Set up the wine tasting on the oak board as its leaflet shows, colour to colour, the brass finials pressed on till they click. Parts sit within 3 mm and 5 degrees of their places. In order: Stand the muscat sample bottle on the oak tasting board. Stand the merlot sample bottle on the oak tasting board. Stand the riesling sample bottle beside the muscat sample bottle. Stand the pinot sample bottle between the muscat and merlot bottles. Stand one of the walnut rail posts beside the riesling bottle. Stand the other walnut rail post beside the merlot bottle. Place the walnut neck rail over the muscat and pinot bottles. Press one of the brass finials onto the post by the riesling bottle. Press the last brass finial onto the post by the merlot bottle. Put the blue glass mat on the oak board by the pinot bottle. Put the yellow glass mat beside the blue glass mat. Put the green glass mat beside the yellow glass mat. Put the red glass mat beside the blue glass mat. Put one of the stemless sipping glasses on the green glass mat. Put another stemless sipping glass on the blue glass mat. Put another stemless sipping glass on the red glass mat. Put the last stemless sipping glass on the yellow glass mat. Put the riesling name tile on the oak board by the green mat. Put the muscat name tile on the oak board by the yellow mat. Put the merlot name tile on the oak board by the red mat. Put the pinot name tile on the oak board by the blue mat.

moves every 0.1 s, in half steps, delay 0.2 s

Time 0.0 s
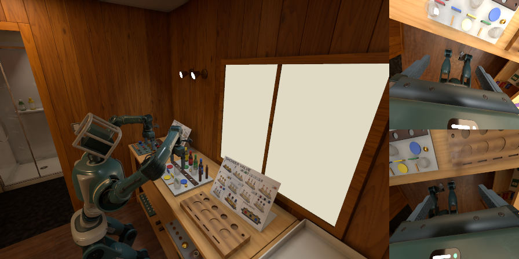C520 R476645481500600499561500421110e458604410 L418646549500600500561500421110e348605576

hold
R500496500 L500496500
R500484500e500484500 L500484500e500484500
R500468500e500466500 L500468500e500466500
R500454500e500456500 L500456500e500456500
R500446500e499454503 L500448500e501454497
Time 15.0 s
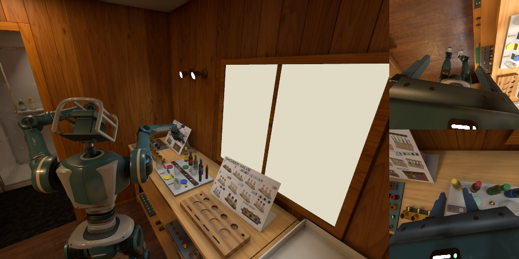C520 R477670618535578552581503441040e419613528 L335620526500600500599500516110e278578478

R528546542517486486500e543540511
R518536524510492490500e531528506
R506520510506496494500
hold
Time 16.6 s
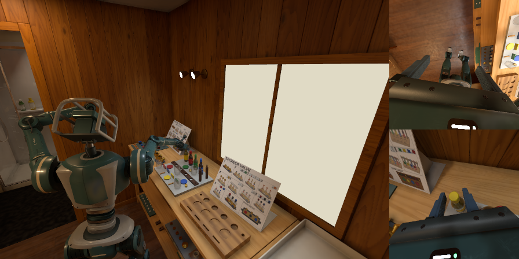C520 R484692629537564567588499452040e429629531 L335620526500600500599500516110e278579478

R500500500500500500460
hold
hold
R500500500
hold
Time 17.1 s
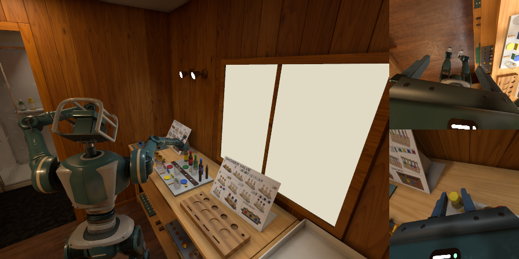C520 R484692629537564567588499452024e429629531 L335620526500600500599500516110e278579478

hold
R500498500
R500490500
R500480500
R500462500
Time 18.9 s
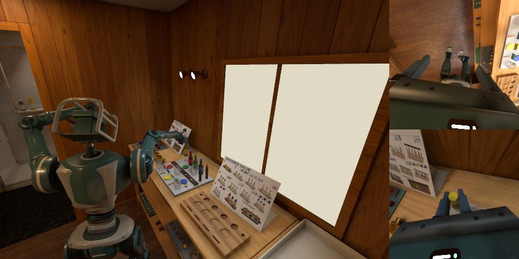C520 R485670629537564567588499452020e425614529 L335620526500600500599500516110e278579478

R495440425502498499500
R493472405
R492496404e494406448
R492506408e505422451
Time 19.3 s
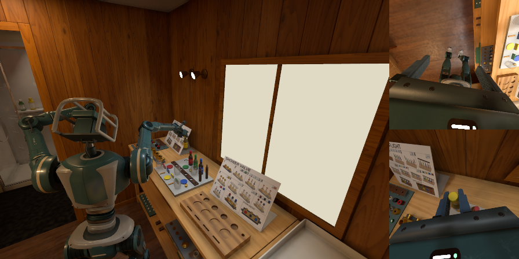C520 R484654616537563568588499453020e420592520 L335620526500600500599500516110e278579478

R493514405e483450461
R493516401e446484473
R498512398
R504510397
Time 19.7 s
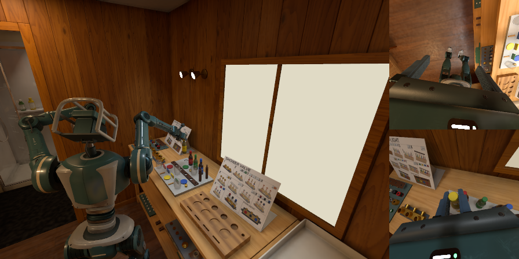C520 R482656595536564568588500453020e414580512 L335620526500600500599500516110e278578478

R512512395500500500500
R520514395500498500500e477506492
R526514399e497502499
R533514399e513500507
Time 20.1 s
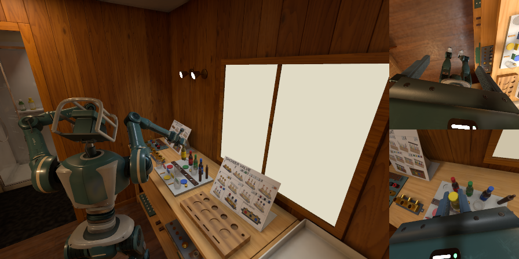C520 R482658572536564568589500453020e404582509 L335620526500600500599500516110e278579478

R541516401e531500515
R548516405e550498520
R551514407e565498521
R554514408e581500522
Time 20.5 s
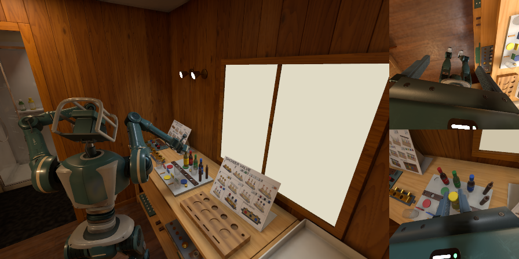C520 R490661551535564568589500454020e411582511 L335620526500600500599500516110e278578478

R557514409e593500519
R557514409e605504515
R555516410e611508509
R555516410499498498500e616512502
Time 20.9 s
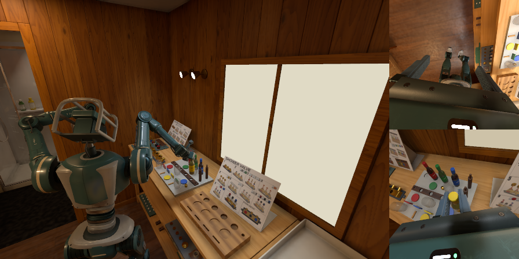C520 R501664530535565568589500454020e430581515 L335620526500600500599499516110e278579478

R555514410e617516492
R555514410500500500500e616520481
R555514410e613526474
R555514410e608530467
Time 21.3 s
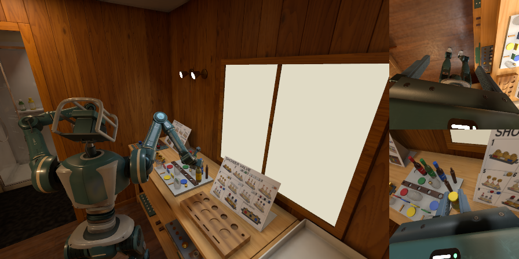C520 R513668511534565568589500455020e456585514 L335620526500600500599499516110e278579478

R555514410e603534459
R554514408
R555516410
R554520413
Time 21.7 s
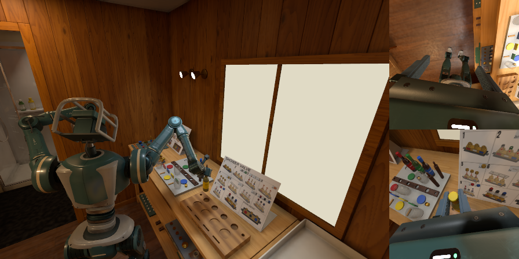C520 R524671491534565568589500455020e479592505 L335620526501600500599499516110e278579478

R542524428500500500500
R527524453
R513518479
R505508493
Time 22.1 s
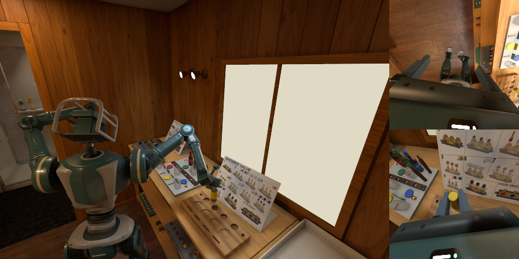C520 R534676473533565569590501456020e493601495 L335620526500600500599500516110e278579478

hold
hold
R497508499
R495518498
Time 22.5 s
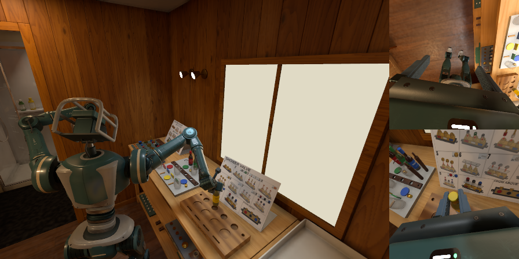C520 R536678472534565568590501455020e494602494 L335620526500600500599500516110e278579478

R494526497
R494526497
R496520497
R498516501
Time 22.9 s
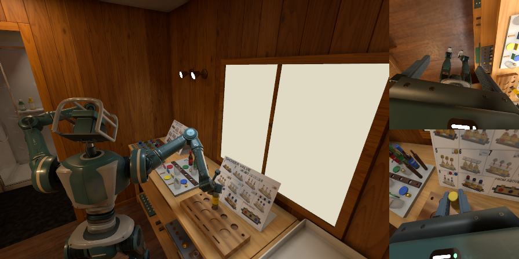C520 R535682471534565568589501455020e496604492 L335620526500600500599500516110e278579478

R500516500
R500516500
R499516498
R499516498
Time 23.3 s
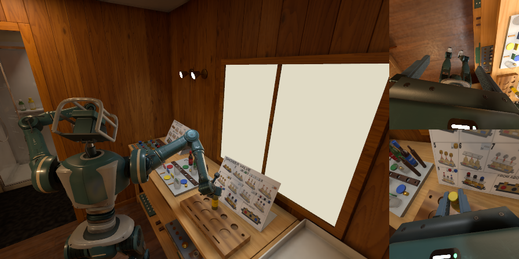C520 R534686471534565568590501455020e497605491 L335620526500600500599500516110e278579478

R500510500
hold
hold
hold
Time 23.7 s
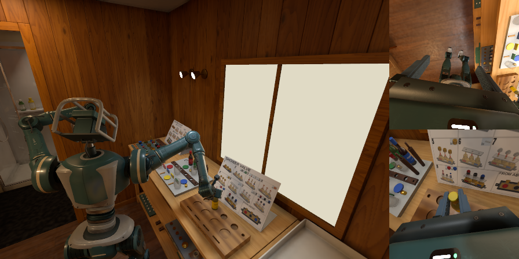C520 R534689471534565568590500455020e498606490 L335620526500600500599500516110e278578478

R500502500500500500520
hold
hold
hold
hold
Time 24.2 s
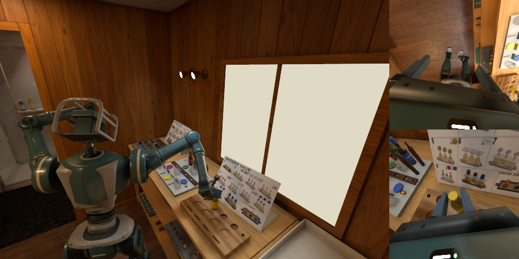C520 R534689471534565568590500455038e498606490 L335620526500600500599500516110e278579478

hold
R500490500
R500474500
R496450509
R492424523498500501500
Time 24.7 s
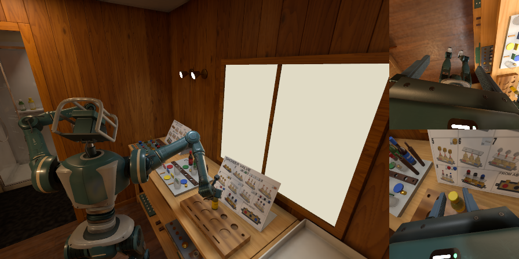C520 R534687471534565568590500455040e497605491 L335620526500600500599500516110e278579478

R486422544497502502500e437448551
R478442572497504502500
R474468590496506505500
R472490598496506505500
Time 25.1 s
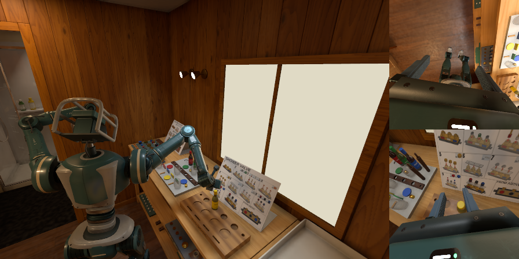C520 R532673478534566567589500454040e484595502 L335620526500600500599500516110e278579478

R471504601495506503500
R470506602493506504500
R470506602494506506500e404486537
R470506602494504506500e408488528
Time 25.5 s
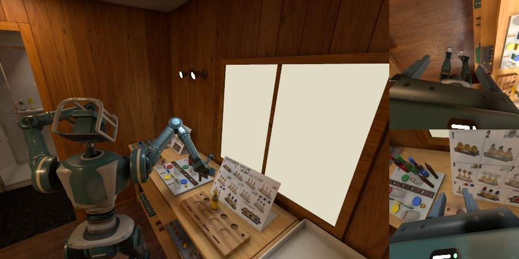C520 R527671500536570562587501450040e463590514 L335620526500600500599500516110e278579478

R471506601495504503500e410496523
R469506600495506503500e414502518
R469506600494506506500e420502512
R470506602494506506500e431504508
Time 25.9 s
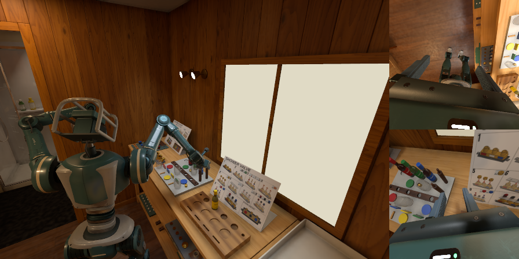C520 R520673522536573558584501446040e443589519 L335620526500600500599500516110e278579478

R471508601493506504500e441506505
R469506600493506504500e451506502
R469506600496506505500e463506503
R469506600496506505500e472508504
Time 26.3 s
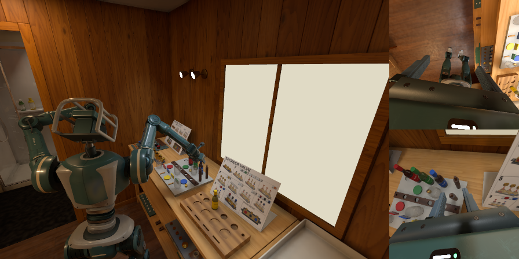C520 R514674544536577552582501442040e430590521 L335620526500600500599500516110e278579478

R470508599493506504500e480512504
R470508599493506504500
R469506600494506506500
R469506600494506506500
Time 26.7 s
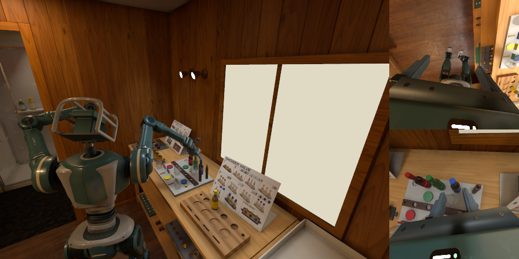C520 R508676566536581547579500439040e425593522 L335620526500600500599500516110e278579478

R470506599495508503500
R470508599495508503500
R470510599494506506500
R471512596494506506500
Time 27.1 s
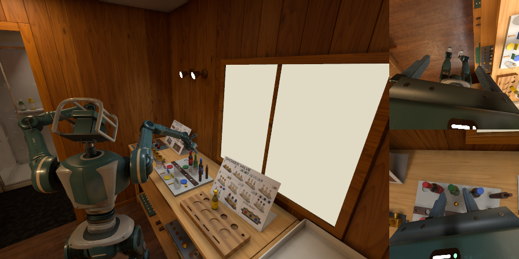C520 R502677588536583541576499435040e423606527 L335620526500600500599500516110e278579478

R476518580497506504500
R483524551499504503500
R491518525
R499506510
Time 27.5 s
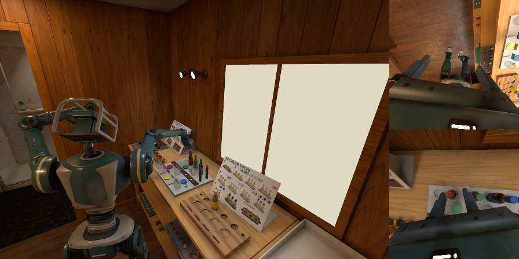C520 R496680607536586536573499432040e429620530 L335620526500600500599500515110e278579478

R501500502
R500500500500500500500
hold
hold
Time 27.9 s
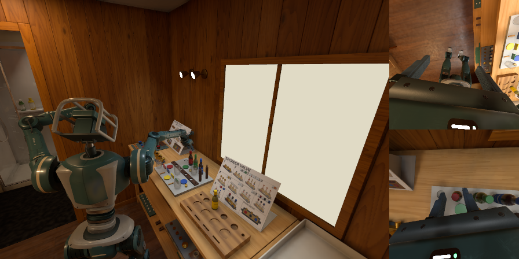C520 R496682609535586537573499431040e430622530 L335620526500600500599500516110e278579478

R501512502e503500498
R501524502
R501538502
R498546501
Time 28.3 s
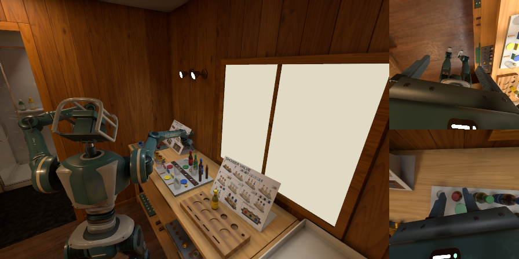C520 R496683609535586536573499431040e431622531 L335620526500600500599500515110e278578478

R498538501
R500524500
R502512499
hold
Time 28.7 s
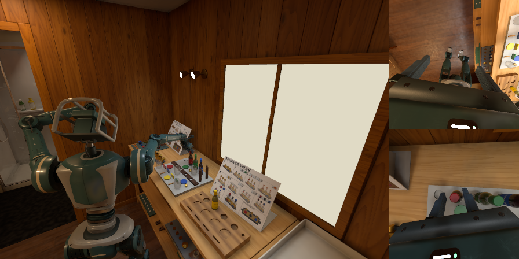C520 R496692609535586536573499431040e432627531 L335620526500600500599500516110e278578478

hold
hold
R500500500500500500460
hold
hold
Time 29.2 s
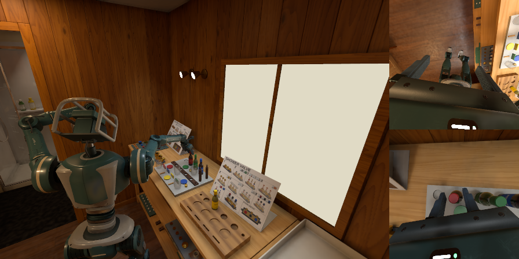C520 R496693609535586536573499431040e432628531 L335620526500600500599500516110e278578478

hold
hold
hold
R500494500
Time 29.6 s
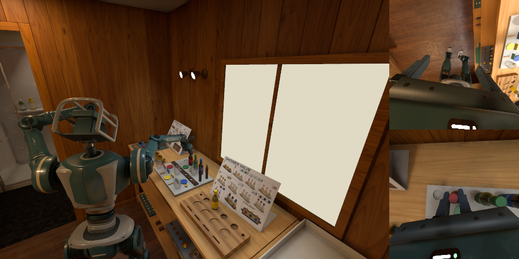C520 R496693609535586536573499431020e432628531 L335620526500600500599500516110e278578478

R500486500
R498470501
R500454500
R500452500
R500462500e499474498
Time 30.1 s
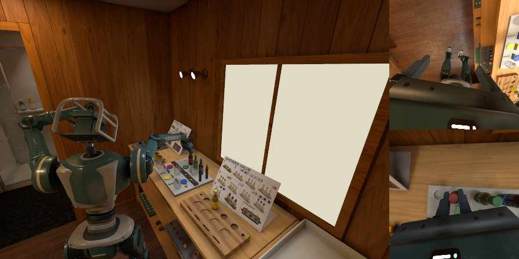C520 R496687609535586536573499431020e431625531 L335620526500600500599500516110e278578478

R500478500
R500490500
hold
hold
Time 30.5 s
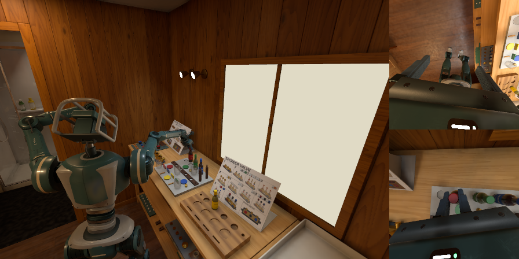C520 R496682609535586536573499431020e431621530 L335620526500600500599500516110e278579478

R500480500
R500454500
R499422498
R499400498
R502388495e503442489
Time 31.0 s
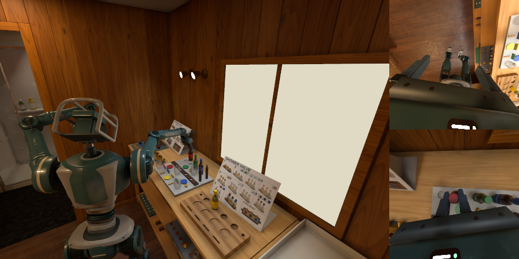C520 R496676609535586536573499431020e431617530 L335620526500600500599500516110e278579478

R509392483e504440486
R522406461e495436482
R536426437
R547454419
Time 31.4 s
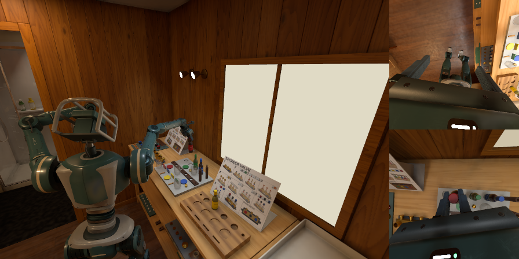C520 R497653607535586536573499431020e430604527 L335620526500600500599500516110e278579478

R553480406
R554494404500500500500e494452476
R554498404e507450476
R555500401500498500500
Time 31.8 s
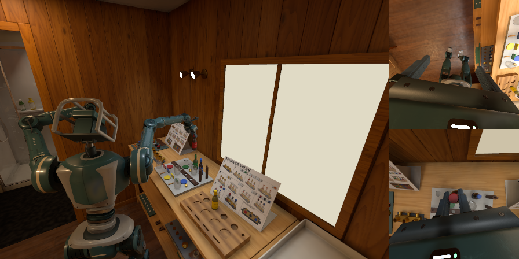C520 R507644588535586536573499431020e428593522 L335620526500600500599500516110e278579478

R555500401
R556498403e529460475
R556498403e536460471
R555498401e543462469
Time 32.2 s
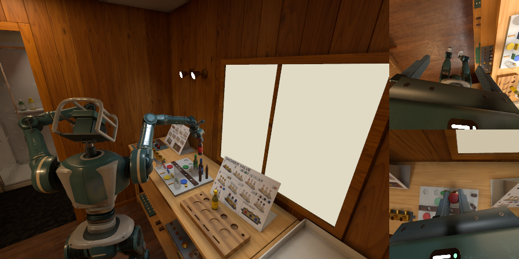C520 R519645567534586537574500432020e432583516 L335620526500600500599500516110e278579478

R556498403e546464468
R556498403
R555498401500500500500
R553498402
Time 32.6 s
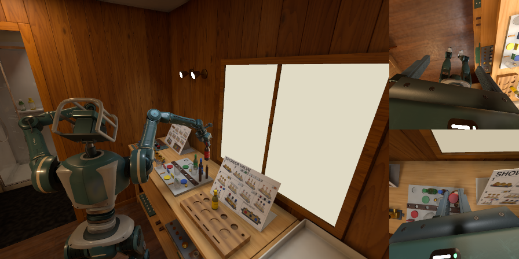C520 R531645545534586537574500432020e442575509 L335620526500600500599500516110e278579478

R553498402e558474456
R553500402
R552502400500498500500
R549508399
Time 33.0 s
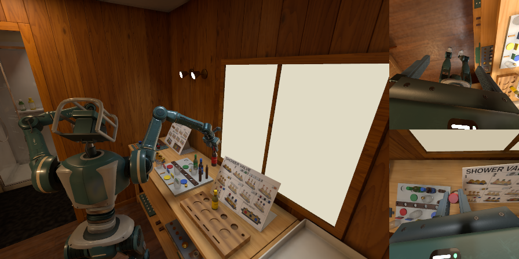C520 R542645524534587537574500433020e454570500 L335620526500600500599499516110e278579478

R544512398e558490447
R537520397e554500456
R529528397e552520482
R524536400e553530493
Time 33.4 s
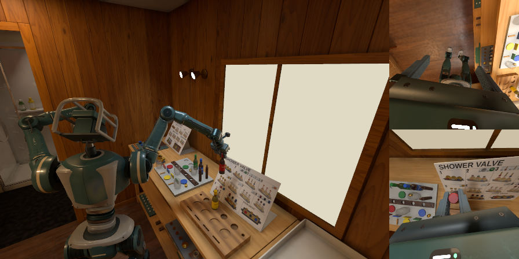C520 R552647501533587537575500433020e467568490 L335620526500600500599500516110e278579478

R520540400e555534492
R513546399e557540491
R508550399e559540483
R505552401499498498500e561546478
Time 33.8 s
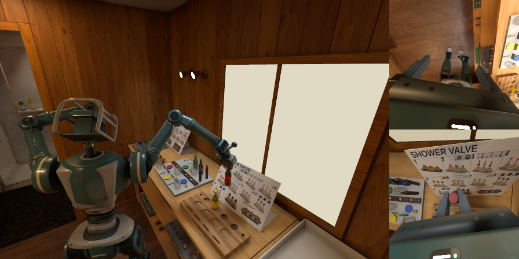C520 R557655479533587537575501433020e479576488 L335620526500600500599500516110e278579478

R504554404e563554477
R506554403500500500500e565568477
R505554401e563570469
R504558404e560580464
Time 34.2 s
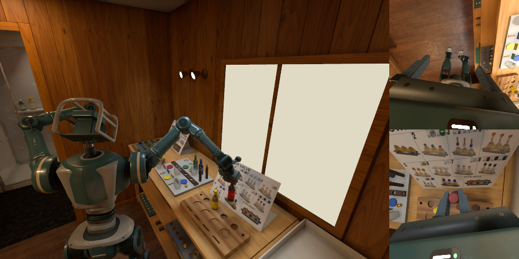C520 R557667457533587538575500434020e493588483 L335620526500600500599499516110e278579478

R504556413e552578462
R502548437
R499538466
R499520487e510522492
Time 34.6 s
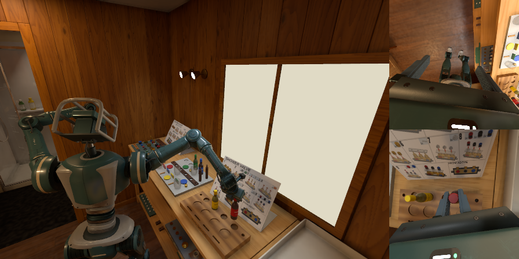C520 R558679437532587538575501434020e504603475 L335620526500600500599500516110e278579478

R500506496e504514500
hold
R498498501500498500500
hold
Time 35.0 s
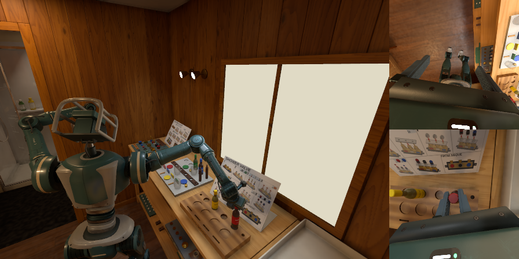C520 R558684435532587538575500434020e505606474 L335620526500600500599500516110e278579478

R500498500
R500500500
R501508502498500501500
R500514504497500502500
